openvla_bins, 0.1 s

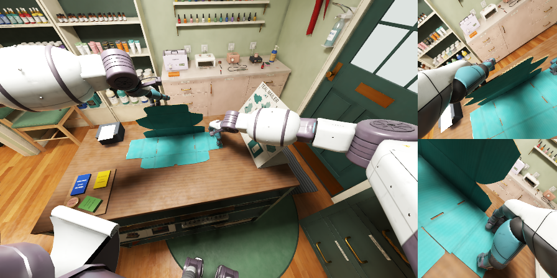R 40 -3 857, 0 66 75, -38 -69 61, 65, tips 21 16 153, 30 101 154, 6 101 154. L -246 -112 637, 2 74 67, 15 66 -74, 0, tips 84 -117 98, 33 -101 129, 6 -105 138. Base. Head 14 49. Camera 662, 0 -66 -75

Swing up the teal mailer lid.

128 128 128 128 128 128 132 128 128 128 128 128 128 128 128 128 130 146 121 124 128 127 0 128 128 128 128 128 129 128 128 128 128 128 128 128 128
